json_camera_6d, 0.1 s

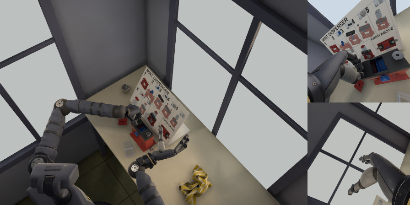R 86 132 1260, 31 -90 30, 95 27 -17, 96, tips 15 -12 123, 21 106 124, 4 106 125, -13 107 122, -28 104 102. L -108 98 1736, 0 54 84, -66 63 -41, 19, tips 15 -30 124, 24 -64 125, 6 -64 124, -10 -41 57, -21 -40 52. Base. Camera 1686, 0 -54 -84
{"right": {"position": [0.086, 0.132, 1.260], "rotation": [-0.071, -0.341, -0.937, 0.948, 0.270, -0.170], "gripper": 0.096, "thumb": [0.015, -0.012, 0.123], "index": [0.021, 0.106, 0.124], "middle": [0.004, 0.106, 0.125], "ring": [-0.013, 0.107, 0.122], "little": [-0.028, 0.104, 0.102]}, "left": {"position": [-0.108, 0.098, 1.736], "rotation": [0.755, 0.553, -0.353, -0.656, 0.633, -0.412], "gripper": 0.019, "thumb": [0.015, -0.030, 0.124], "index": [0.024, -0.064, 0.125], "middle": [0.006, -0.064, 0.124], "ring": [-0.010, -0.041, 0.057], "little": [-0.021, -0.040, 0.052]}, "base": [0.000, 0.000, 0.000]}

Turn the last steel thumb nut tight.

{"right": {"position": [0.087, 0.132, 1.260], "rotation": [-0.070, -0.341, -0.937, 0.948, 0.271, -0.170], "gripper": 0.096, "thumb": [0.015, -0.012, 0.123], "index": [0.021, 0.106, 0.124], "middle": [0.004, 0.106, 0.125], "ring": [-0.013, 0.107, 0.122], "little": [-0.028, 0.104, 0.102]}, "left": {"position": [-0.108, 0.099, 1.736], "rotation": [0.399, 0.770, -0.498, -0.917, 0.336, -0.215], "gripper": 0.004, "thumb": [0.017, -0.042, 0.121], "index": [0.022, -0.056, 0.123], "middle": [0.006, -0.060, 0.123], "ring": [-0.010, -0.041, 0.056], "little": [-0.021, -0.040, 0.052]}, "base": [0.000, 0.000, 0.000]}
